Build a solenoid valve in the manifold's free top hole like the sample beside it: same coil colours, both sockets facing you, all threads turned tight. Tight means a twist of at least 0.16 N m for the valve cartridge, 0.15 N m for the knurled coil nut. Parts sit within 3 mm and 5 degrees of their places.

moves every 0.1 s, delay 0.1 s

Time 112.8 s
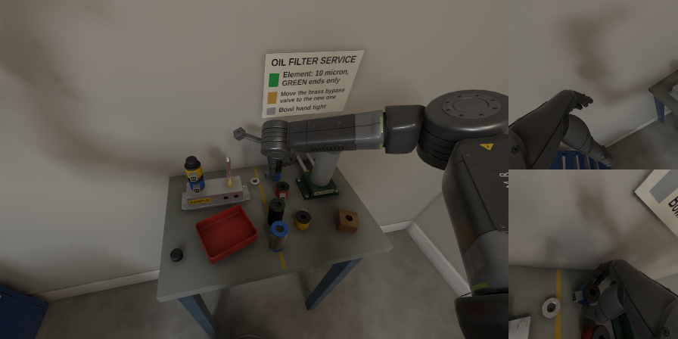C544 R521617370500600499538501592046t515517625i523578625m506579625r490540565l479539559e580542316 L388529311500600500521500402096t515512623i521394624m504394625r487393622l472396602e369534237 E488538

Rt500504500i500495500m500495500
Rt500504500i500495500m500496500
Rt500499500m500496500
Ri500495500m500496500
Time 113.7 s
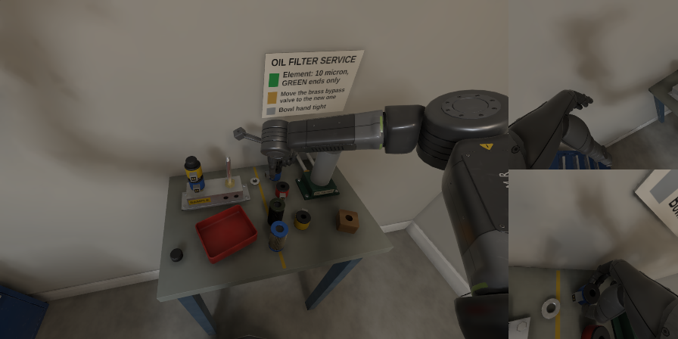C544 R521617371500600499539501592037t515518625i523571625m506569625r490540566l478539560e580542316 L388529311500600500521500402096t515512623i521394624m504394625r487393622l472396602e369534237 E488538

Rt501511498i500494499m500497499
Rt501510498m500495498r500500497l501500497
Rt501512498i499494499m500494498r500500497l501500497
Rt501514497i499493498r500500497
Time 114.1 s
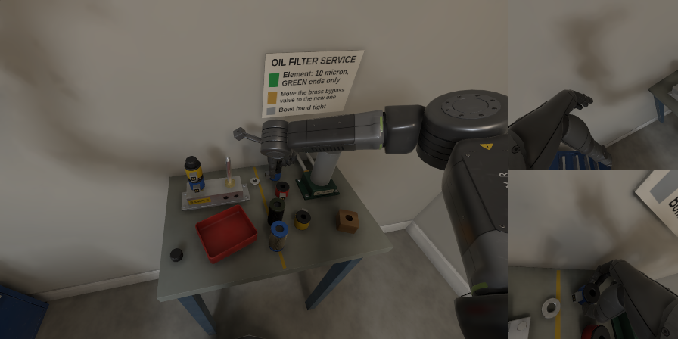C544 R521617370500600499539501592033t515521624i524569625m506569625r490540563l479539557e580542316 L388529311500600500521500402096t515512623i521394624m504394625r487393622l472396602e369534237 E488538

Rm500494498r500500497l500500498
Rt501516497i499492498m500493498r500500497l500500498
R501498499l500500498
R501496499t501515497r500501497l500501498
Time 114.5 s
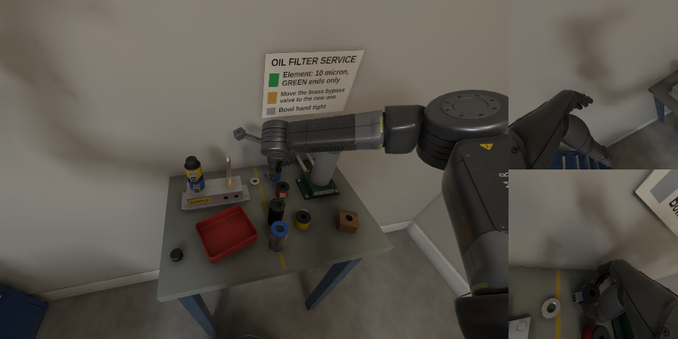C544 R521617370500600499539501592032t515521624i524569625m507569625r490540559l479539554e580542316 L388529311500600500521500402096t515512623i521394624m504394625r487393622l472396602e369534237 E488538

R501491499
R501482499e501489498
R500471499501499500500m499492498r499501499l500501498e501484497
R499462499501497500500t502516497e504481495
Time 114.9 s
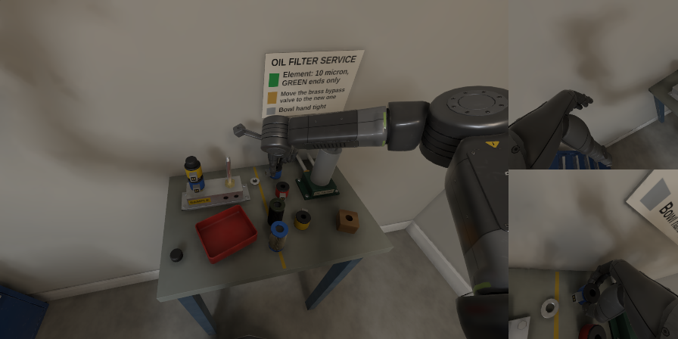C544 R521612370500600500538500592032t515521624i524569625m506569625r490541557l479541552e581538315 L388529311500600500521500402096t515512623i521394624m504394625r487393622l472396602e369534236 E488538

R496461497500494500500t502518496i499491498m499491497r499501499e504483495
R493465495500490500500t502521495i498490497m500490496r500501499e504484495
R489474492500486500500i498489497r500502499l500501500
R486479491500483500500
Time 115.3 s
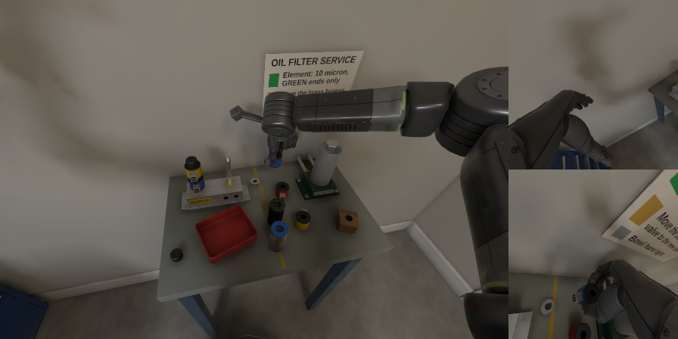C544 R519599369500600500529500596032t515521624i524568625m506569625r490542556l478541551e582533314 L388529311500600500521500402096t515512623i521394624m504394625r487393622l472396602e369534237 E488538

R485481490500481500500t502522495
R485483490500480500500
R486484490500480500500
R485484490500480501500
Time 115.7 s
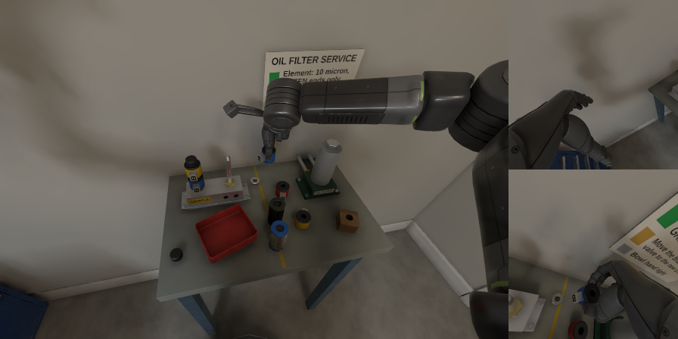C545 R513593366501600500504500600032t515521624i523568625m506568625r490543556l478542551e585530312 L388528311500600500521500402096t515512623i521394624m504394625r487393622l472396602e369534237 E488538

R484483490500480501500e505494496
R485483490500480501500e504493496
R485482491500480500500
R485483490500480500500
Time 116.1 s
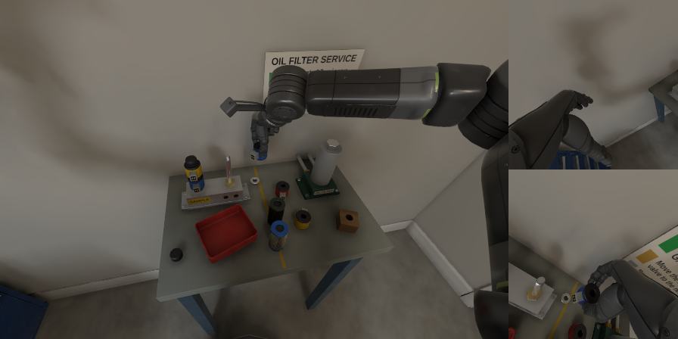C544 R505586362500600500473500596032t515521624i523568625m506568625r490543556l478542551e587528310 L388528311500600500521500402096t515512623i521394624m504394625r487393622l472396602e369534237 E488538

R485483490500480500500
R485484490500481501500
R485483491500481501500
R485484490500480501500
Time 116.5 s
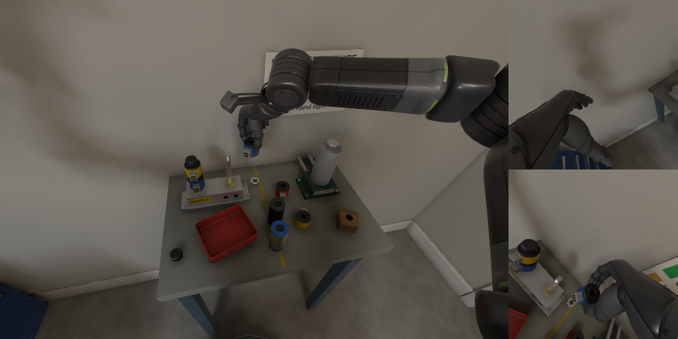C545 R499580358500600500449500586032t515521624i523568625m506568625r490543556l478542551e587528310 L388528311500600500521500402096t515512623i521394624m504394625r487393622l472396602e369534237 E488538

R485483490500480500500e496498501
R485484490500480500500e493497502
R485483490500480500500
R485483489500480501500
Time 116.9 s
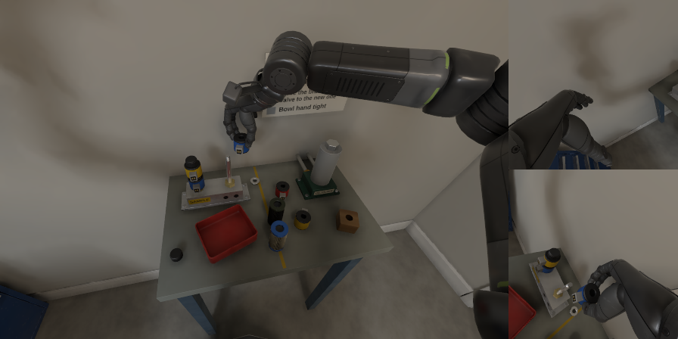C544 R493574355500600500427500569032t515521624i523568625m506568625r490543556l478542551e585527311 L388529311500600500521500402096t515512623i521394624m504394625r487393622l472396602e369534237 E488538

R486486490500481500500
R487490491500483500500
R489497493500486500500
R493506495500490501500
